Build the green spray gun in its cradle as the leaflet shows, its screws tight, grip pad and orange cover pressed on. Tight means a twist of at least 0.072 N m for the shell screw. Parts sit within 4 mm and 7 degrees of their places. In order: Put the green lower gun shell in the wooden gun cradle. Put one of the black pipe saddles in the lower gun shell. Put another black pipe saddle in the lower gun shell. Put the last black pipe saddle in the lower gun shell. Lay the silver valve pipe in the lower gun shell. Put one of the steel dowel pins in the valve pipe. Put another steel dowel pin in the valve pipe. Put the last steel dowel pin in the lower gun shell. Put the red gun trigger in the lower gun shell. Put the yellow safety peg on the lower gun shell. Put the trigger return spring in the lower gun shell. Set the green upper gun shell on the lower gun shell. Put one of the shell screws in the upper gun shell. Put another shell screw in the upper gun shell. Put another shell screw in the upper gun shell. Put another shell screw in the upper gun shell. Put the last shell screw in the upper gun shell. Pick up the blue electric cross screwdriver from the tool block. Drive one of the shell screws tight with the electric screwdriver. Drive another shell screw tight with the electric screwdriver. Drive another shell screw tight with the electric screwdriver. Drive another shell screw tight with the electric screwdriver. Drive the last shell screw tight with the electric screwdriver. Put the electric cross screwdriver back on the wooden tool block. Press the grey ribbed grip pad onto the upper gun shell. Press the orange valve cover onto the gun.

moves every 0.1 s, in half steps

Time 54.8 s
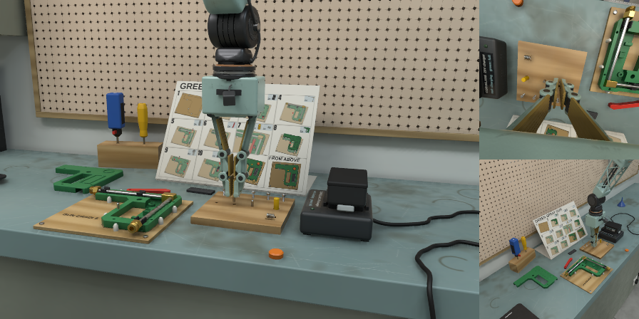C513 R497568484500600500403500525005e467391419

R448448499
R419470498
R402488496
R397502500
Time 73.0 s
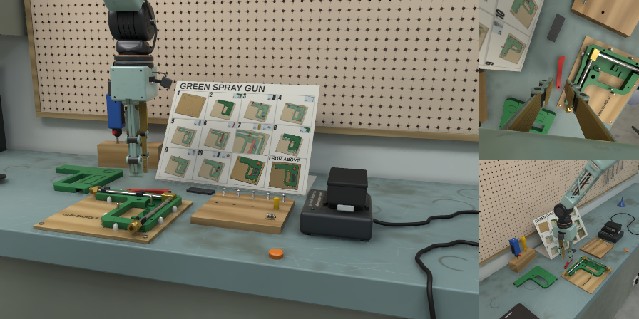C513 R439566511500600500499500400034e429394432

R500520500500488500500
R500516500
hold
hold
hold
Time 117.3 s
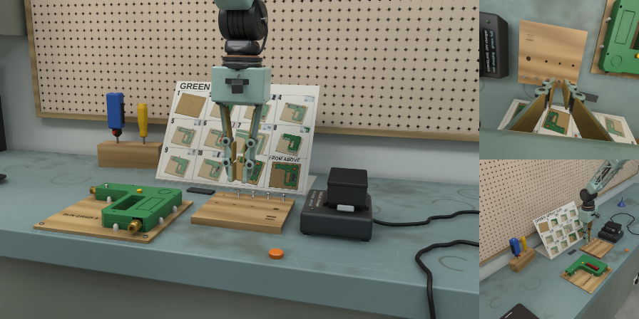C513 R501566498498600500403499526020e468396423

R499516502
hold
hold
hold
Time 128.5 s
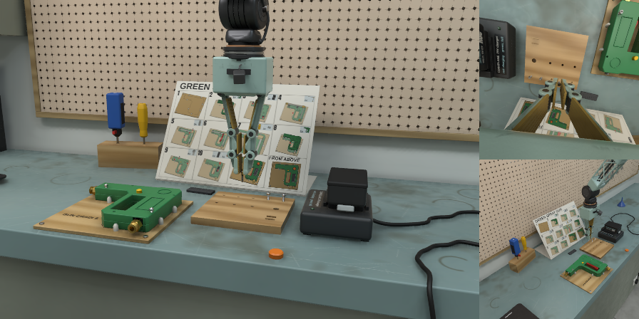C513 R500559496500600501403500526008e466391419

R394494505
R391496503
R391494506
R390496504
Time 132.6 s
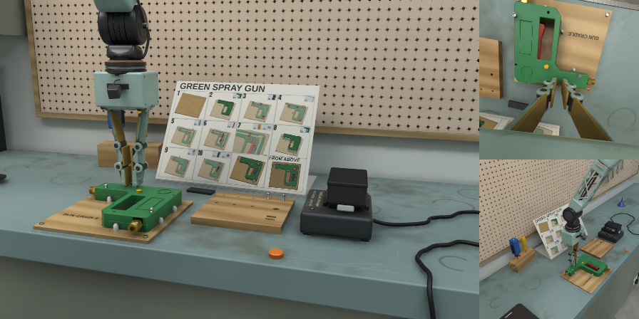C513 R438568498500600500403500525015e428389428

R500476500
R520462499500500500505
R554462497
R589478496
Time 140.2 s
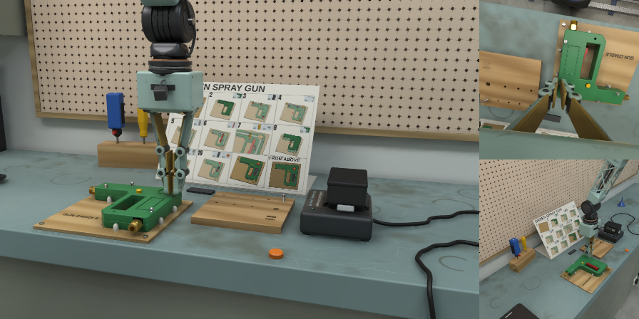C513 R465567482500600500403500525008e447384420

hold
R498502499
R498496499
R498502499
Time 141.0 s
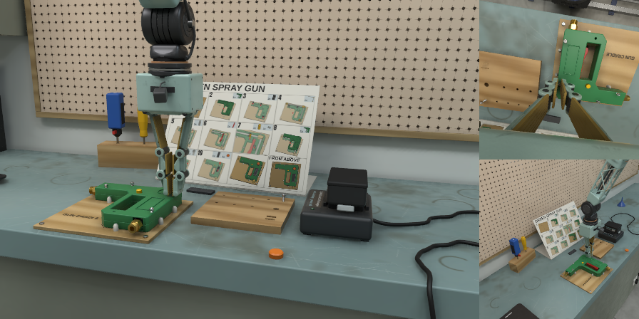C513 R464568482500600500403500525008e447384421

R501502498500500500510
R501502498500500500507
hold
hold
hold
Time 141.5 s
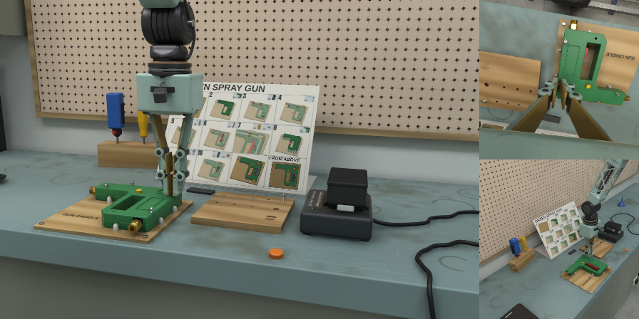C513 R465568481500600500403500525015e447384420

R500502500
R500490500
R500474500
R517462502500500500505
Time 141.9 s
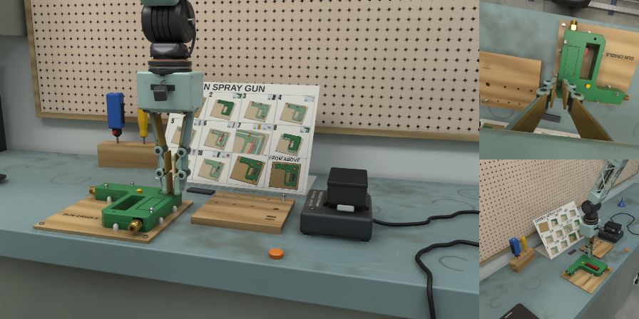C513 R465566481500600500403500525015e447383419

R549464508
R582476513
R600490516
R607498517
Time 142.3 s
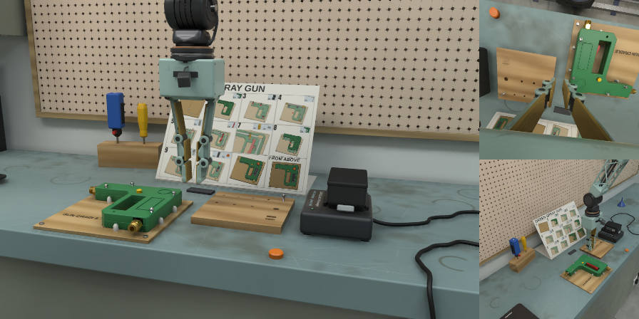C513 R478561483499600500403499525020e454382416

R610502517
R612500516
R610502517
R610502517
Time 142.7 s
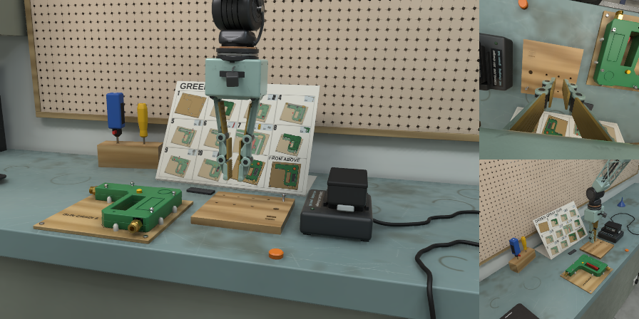C513 R501561487498600500403499525020e468388416

R610502517
R604506515
R593516512
R566526510
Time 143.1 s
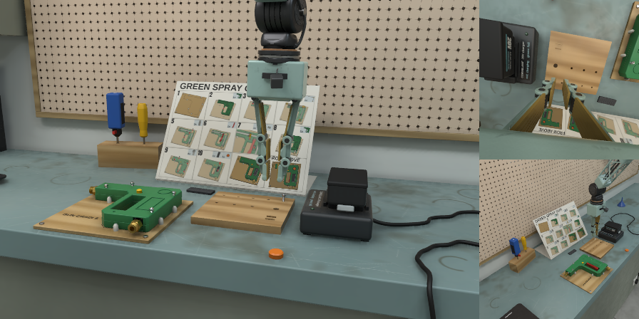C513 R522562490498600500403498525020e480396416

R533532505
R507526504
R499514502
hold
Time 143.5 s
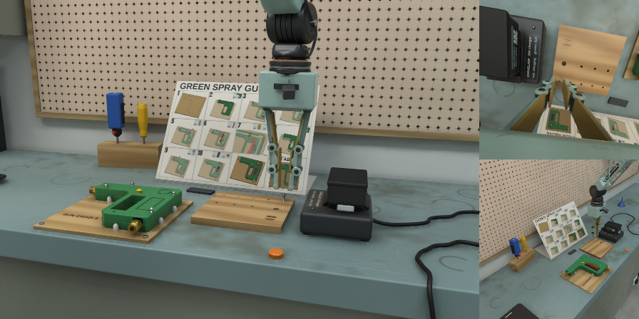C513 R527567491499600500403499525020e483401418

hold
hold
hold
hold
hold
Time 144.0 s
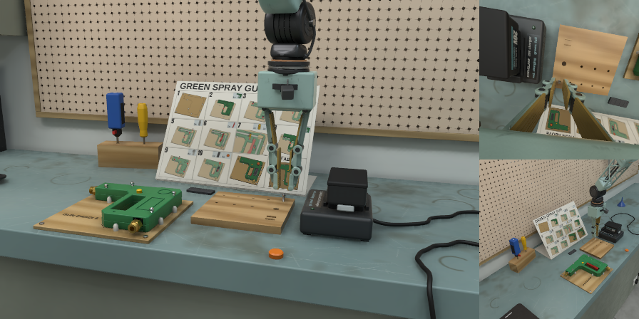C513 R526567491500600500403500525020e483400418

R500510500
R500520500
R500526500
R500522500
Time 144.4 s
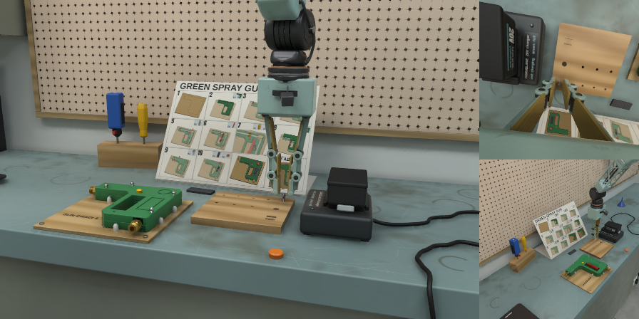C513 R526571491500600500403500525020e483402419

R500514500
hold
hold
R498498499500500500480
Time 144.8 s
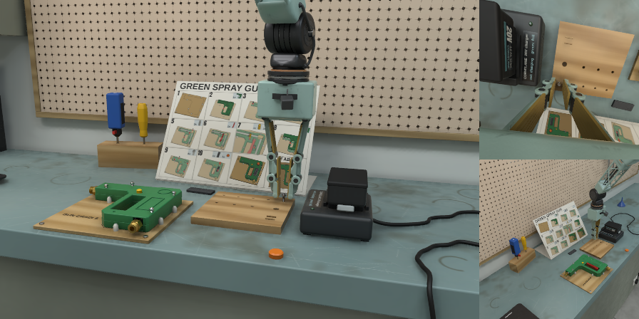C513 R526572491500600500403500525020e484403419

hold
hold
hold
hold
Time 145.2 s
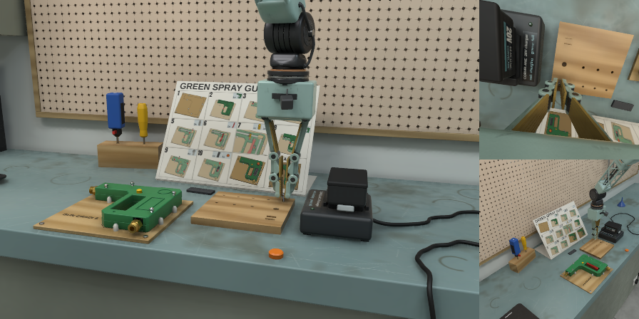C513 R526572491500600500403500525008e484403419

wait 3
R500478500
R497456500
R478434491
R455436482
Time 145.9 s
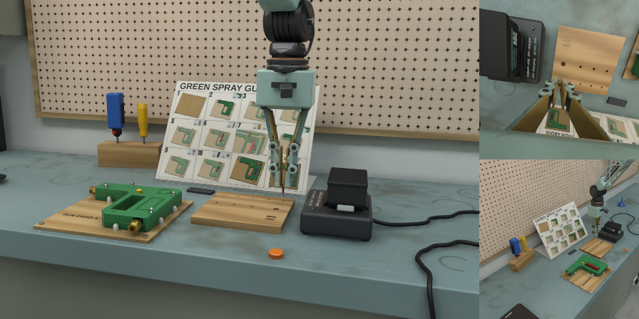C513 R525565490500600501403500525008e481398417

R427456471
R410478463
R400496460
R398494458
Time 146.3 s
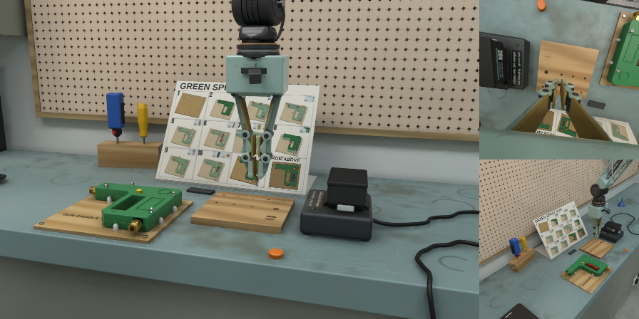C513 R510559484501600501403501525008e471386412

R398496458
R398496458
R398496458
R400496460
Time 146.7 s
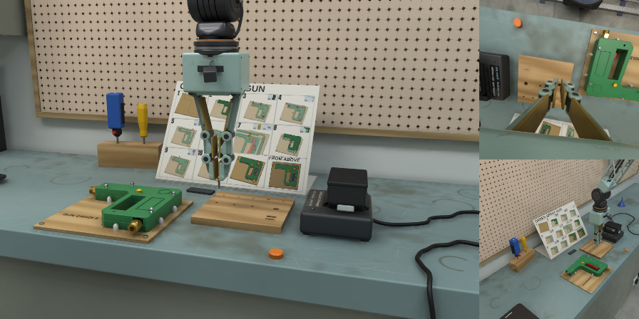C513 R487557475501600501403501525008e459377410

R400498460
R398498458
R398496458
R400496460
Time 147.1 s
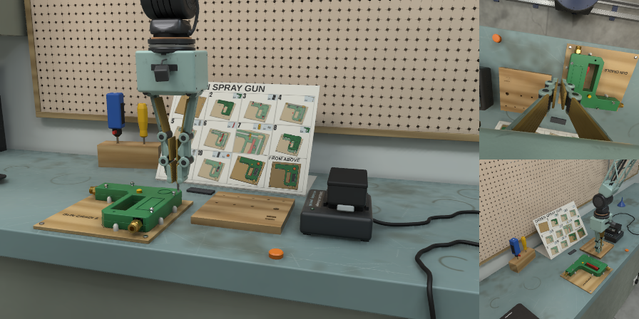C513 R469557467501600501403501525008e447371408

R400496460
R401496461
R407498463
R419502468
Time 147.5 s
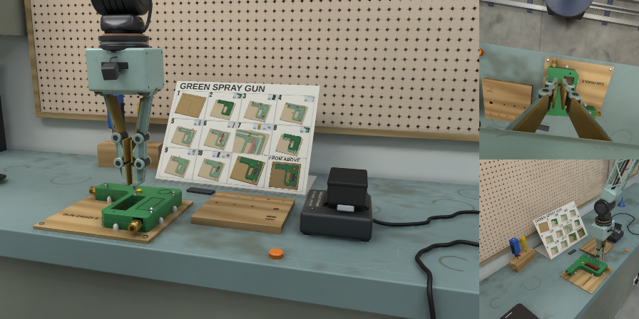C513 R446556458501600501403501525008e434366405

R446512479
R474520490
R493520499
hold
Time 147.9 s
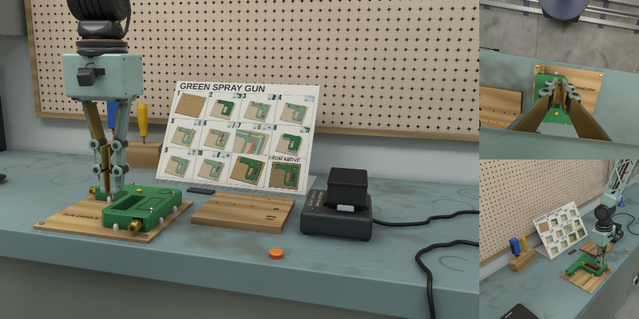C513 R439559455500600500403500525008e430367407

hold
hold
hold
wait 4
R501510498
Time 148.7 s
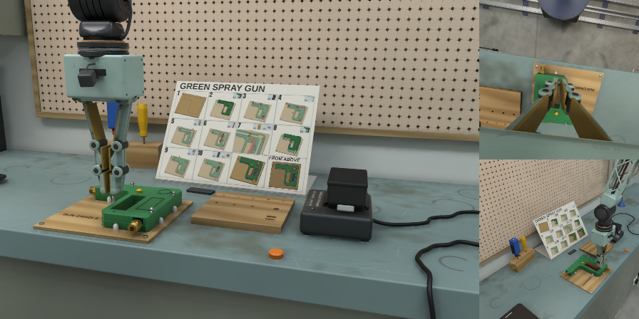C513 R439559455500600500403500525008e431367407

R501520498
R500528500
R500524500
R500514500
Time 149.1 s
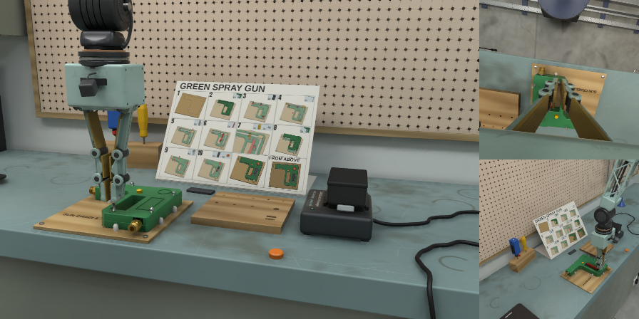C513 R439564455500600500403500525008e431370411

hold
hold
R500500500
R500502500
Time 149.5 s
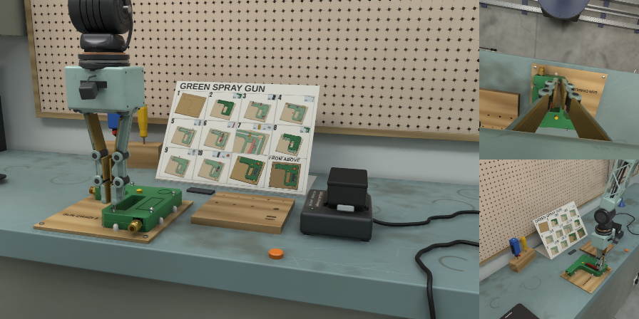C513 R439564455500600500403500525008e431370411

R500510500
R500520500
R500522500
R500516500
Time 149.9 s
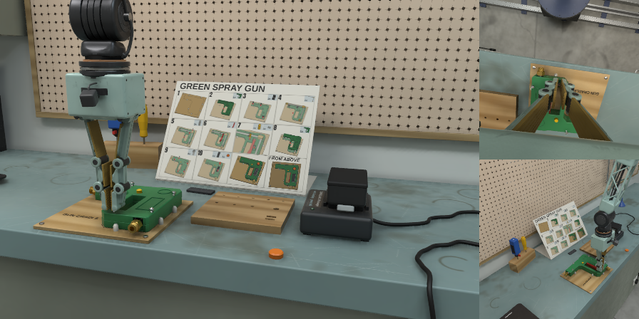C513 R439568455500600500403500525008e432373413

R500508500
hold
hold
hold
R500502500500500500510
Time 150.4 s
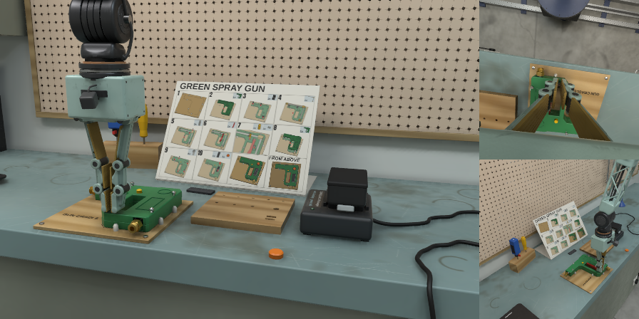C513 R439568455500600500403500525008e432373414

R500502500500500500507
hold
hold
R500488500
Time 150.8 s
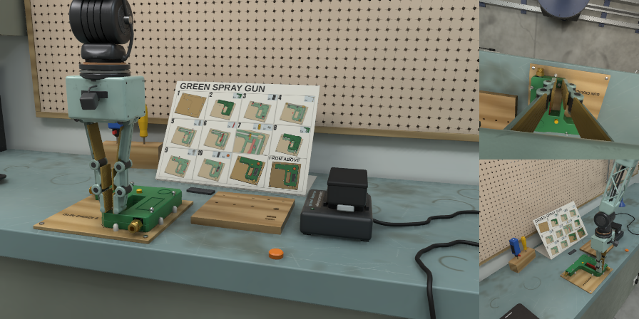C513 R439569455500600500403500525015e432373414

R500468500
R498444511504500498540
R491428532507498498540
R481428558513496498540
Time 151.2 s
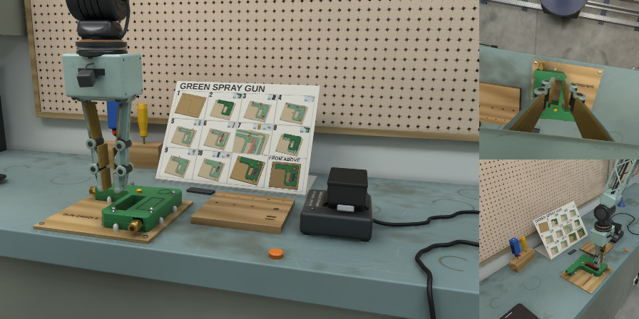C513 R438556459501600504403500524030e430367407

R474442584513494498538
R470458601513494498500
R467466610513496498500
R466466608514496499500
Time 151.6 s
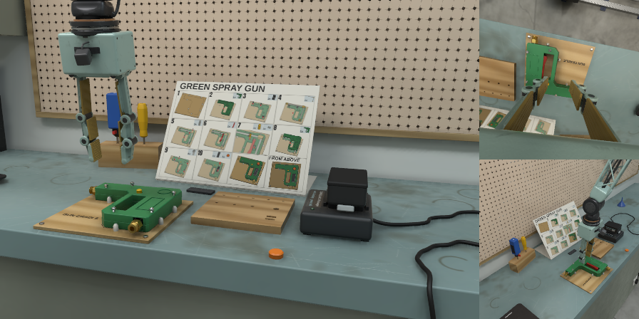C513 R432547479502599512402500521061e424364405

R467466610514496499500
R467468610517494499500
R466468608517494499500
R466466608517496499500
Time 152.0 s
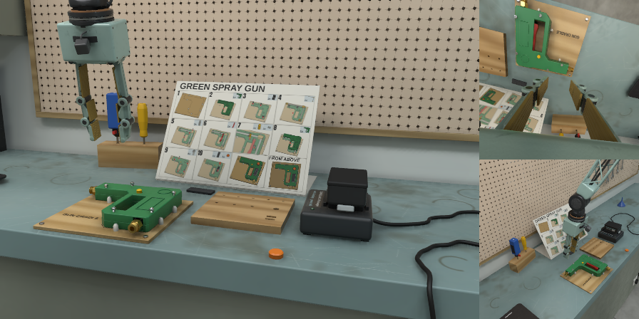C513 R425540502503598520401499517061e419367408

R467466610517496499500
R467466610517496499500
R466468608517494499500
R467468610517494499500
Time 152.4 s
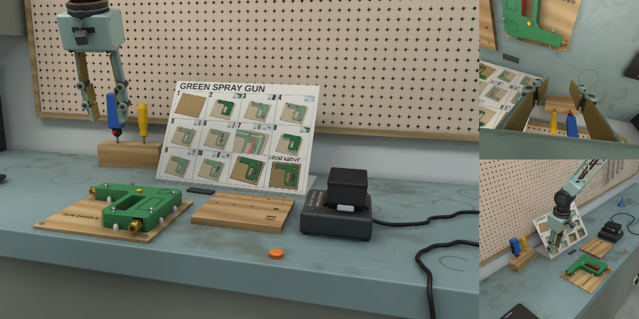C513 R418533524503596529401499514061e414371413

R469466608518496497500
R469466608518496497500
R466468608518494497500
R467468610518496500500
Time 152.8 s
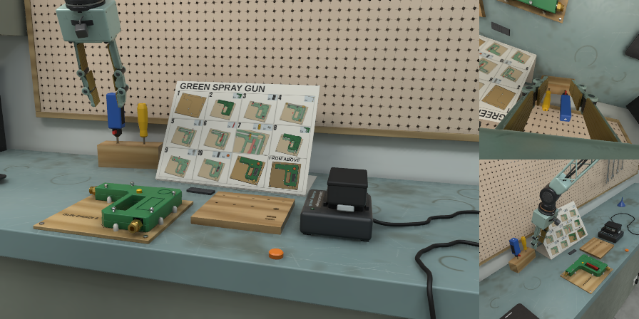C513 R411526546504593537401500510061e410376419

R467468610518496500500
R470472607518496497500
R472482601518494497500
R480498583517496499500
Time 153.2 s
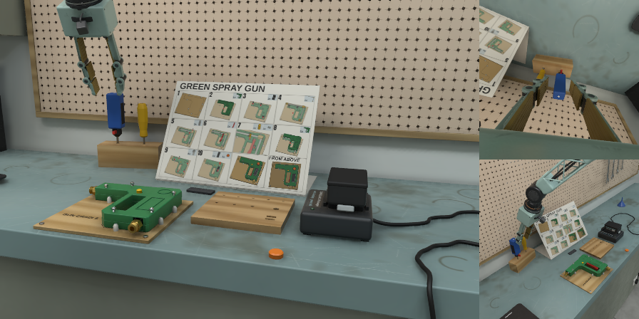C513 R405521567504589546400500507061e407384426

R491514553
R497518527510498501500
hold
hold
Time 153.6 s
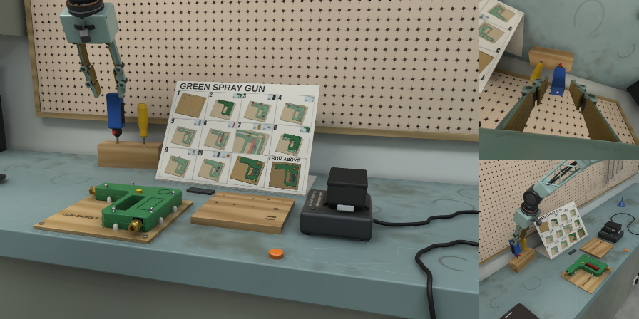C513 R405524572503587549400500506061e406389429

hold
hold
hold
hold
hold
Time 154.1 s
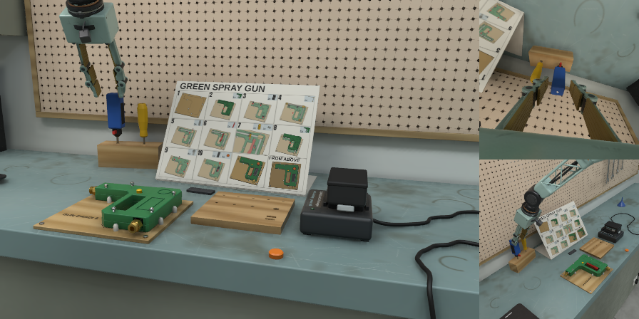C513 R405523572503587550400500506061e406389429

R501522511500502500495
R502544525
R502568537498502499500
R503574540
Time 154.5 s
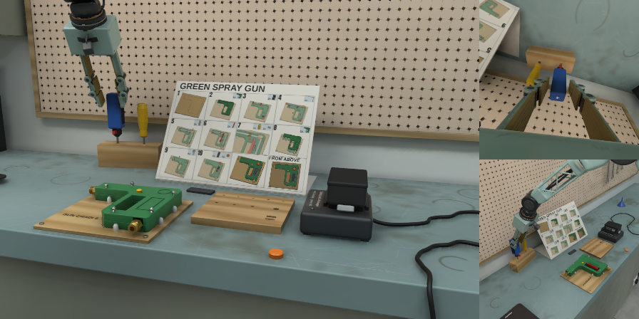C513 R405533577504587549400500508056e406396434

R504564538503502500500
R503558532
R501538523
R501526514
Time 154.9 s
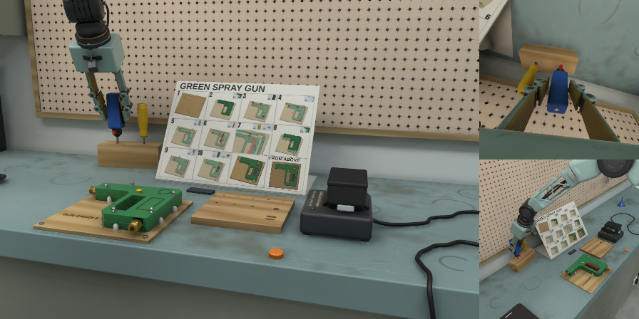C513 R405543583504587549400500508056e406406441

R501512508
hold
R500500500
R500502500500500500460
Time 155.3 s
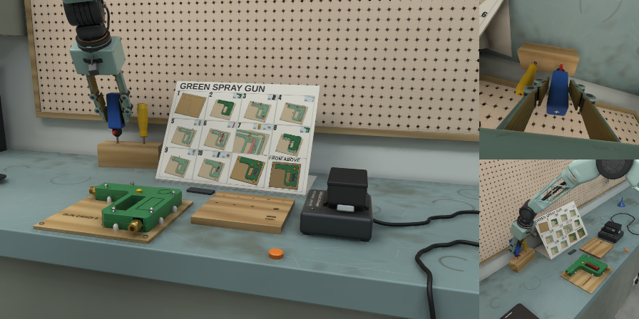C513 R405544584504587550400500508056e406408442

R502500501500500500460
R500500500500500500460
R500500500
R500500500500500500460
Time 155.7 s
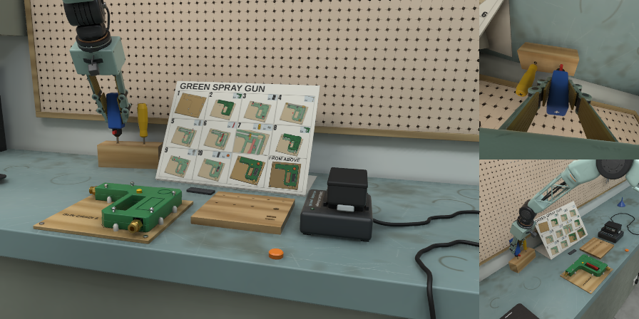C513 R405544584504587550400500508042e406408442

R500500500500500500490
R500500500500500500490
R500500500500500500490
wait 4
R500470500
R500438500
R500402500
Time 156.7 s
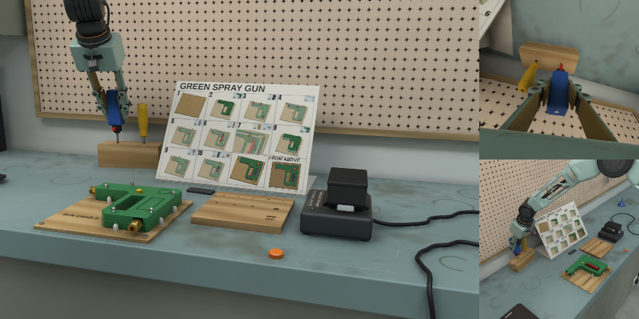C513 R405539584504587550400500508041e406405440

R500394494
R496416462
R495442427
R498472400501506498500
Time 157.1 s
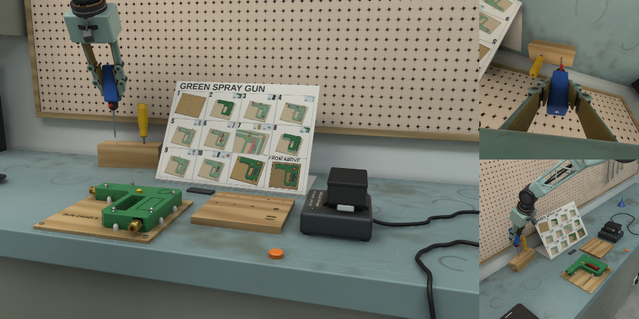C513 R405522577504586551400500508041e406391431

R504492392497514500500
R510502397494522500500
R518504407494528500500
R521506412493532499500
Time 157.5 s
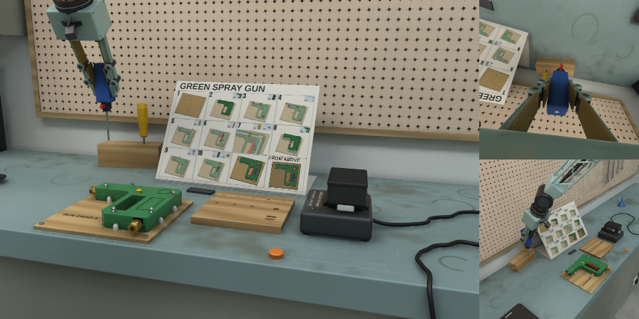C513 R407522556510586551402499521041e404377419

R524504412496536499500
R524502409496538499500
R526504403496540499500
R528504399494540498500
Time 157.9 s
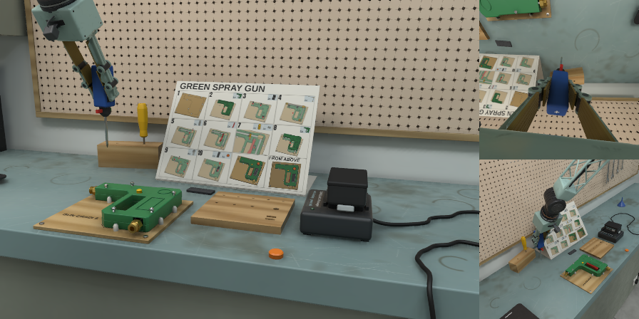C513 R411522537521586546411498545041e402370411

R529506398496542499500
R529504398496542499500
R529504398496542499500
R527504396496542499500
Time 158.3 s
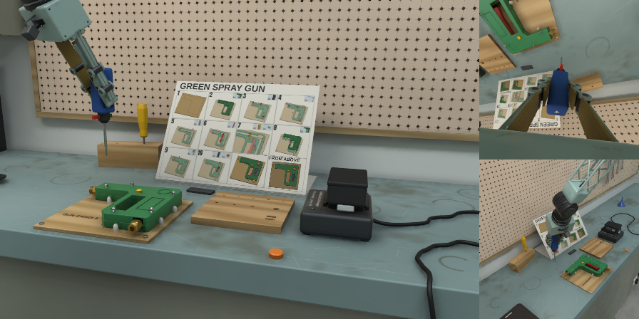C513 R417523516533586538426498567041e399364404

R529506395497542497500
R528508402497542497500
R522524423496540499500
R515536449494534500500
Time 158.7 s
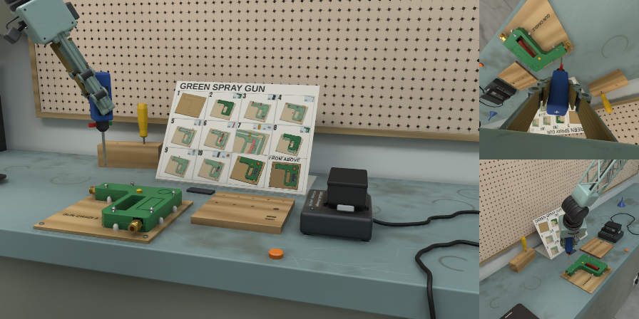C513 R422526497542586528447498585041e397360400

R508540475496524499500
R502530491497514497500
R500516500
hold
